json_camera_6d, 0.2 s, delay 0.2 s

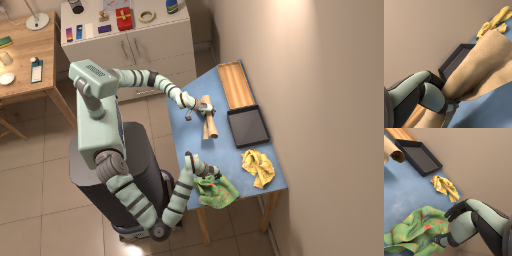R 81 221 1581, -8 54 84, 98 -11 17, 40, tips 13 13 105, 18 66 105, 3 66 106. L 93 -62 1831, 22 49 85, -96 25 10, 10, tips 12 -25 105, 18 -48 106, 3 -47 106. Base. Camera 1616, -9 -52 -85
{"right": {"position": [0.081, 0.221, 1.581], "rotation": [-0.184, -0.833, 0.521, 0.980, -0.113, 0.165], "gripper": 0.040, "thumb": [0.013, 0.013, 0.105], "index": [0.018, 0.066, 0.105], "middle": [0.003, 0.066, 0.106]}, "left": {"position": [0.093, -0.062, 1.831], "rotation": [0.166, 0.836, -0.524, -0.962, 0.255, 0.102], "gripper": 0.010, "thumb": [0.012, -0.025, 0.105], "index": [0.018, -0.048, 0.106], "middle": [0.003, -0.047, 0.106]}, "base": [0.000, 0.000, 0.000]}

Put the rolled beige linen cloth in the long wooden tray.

{"right": {"position": [0.081, 0.221, 1.581], "rotation": [-0.184, -0.833, 0.521, 0.980, -0.113, 0.165], "gripper": 0.040, "thumb": [0.013, 0.013, 0.104], "index": [0.018, 0.066, 0.105], "middle": [0.003, 0.065, 0.106]}, "left": {"position": [0.117, -0.110, 1.855], "rotation": [0.165, 0.836, -0.524, -0.950, 0.277, 0.142], "gripper": 0.000, "thumb": [0.013, -0.029, 0.104], "index": [0.017, -0.046, 0.105], "middle": [0.003, -0.046, 0.105]}, "base": [0.000, 0.000, 0.000]}
